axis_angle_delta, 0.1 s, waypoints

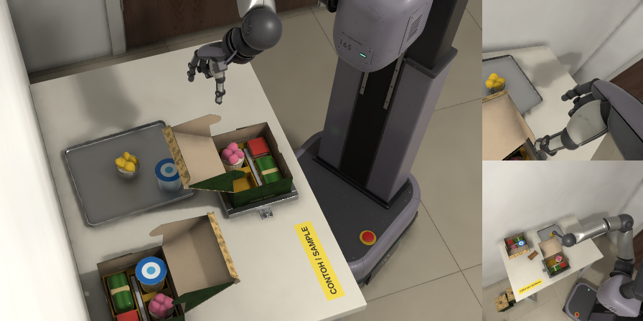R 463 -126 195, 30 7 -95, -15 -98 -12, 46, tips 13 -1 105, 13 80 106, 5 36 62, -8 33 55. Base. Camera 1173 498 1311, -46 -34 -82, -64 77 4

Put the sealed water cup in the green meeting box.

position: 1.2 -2.6 1.1; rotation: -0.20 -0.21 0.96 15.6; gripper: 4.6; thumb: 0.0 0.1 0.0; index: 0.0 0.0 0.0; middle: 0.0 0.0 0.0; ring: 0.0 0.0 0.0
base: 0.0 0.0 0.0
